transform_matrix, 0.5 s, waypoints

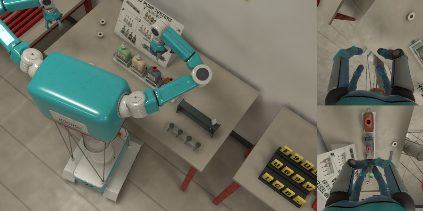R 387 -229 322, 0 1 -100, -47 88 1, 10, tips 0 -12 122, 12 0 123, 0 11 123, -11 0 123. L 350 363 279, -1 1 -100, 97 -24 -1, 50, tips 0 31 123, 32 0 123, 0 -32 123, -31 0 123. Base. Camera -539 -561 1796, 40 13 -91, 39 -92 4
right matrix: -0.883 -0.469 0.000 0.387 -0.469 0.883 0.007 -0.229 -0.003 0.006 -1.000 0.322; gripper: 0.010; thumb: 0.000 -0.012 0.122; index: 0.012 0.000 0.123; middle: 0.000 0.011 0.123; ring: -0.011 0.000 0.123
left matrix: 0.240 0.971 -0.010 0.350 0.971 -0.240 0.008 0.363 0.006 -0.012 -1.000 0.279; gripper: 0.050; thumb: 0.000 0.031 0.123; index: 0.032 0.000 0.123; middle: 0.000 -0.032 0.123; ring: -0.031 0.000 0.123
base: 0.000 0.000 0.000

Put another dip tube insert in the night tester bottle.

right matrix: -0.861 -0.509 0.005 0.393 -0.509 0.861 0.008 -0.214 -0.008 0.004 -1.000 0.319; gripper: 0.000; thumb: 0.000 -0.002 0.117; index: -0.005 0.000 0.114; middle: 0.000 -0.005 0.113; ring: 0.005 0.000 0.113
left matrix: 0.240 0.971 -0.012 0.350 0.971 -0.240 0.009 0.362 0.006 -0.013 -1.000 0.279; index: 0.031 0.000 0.123; ring: -0.032 0.000 0.123
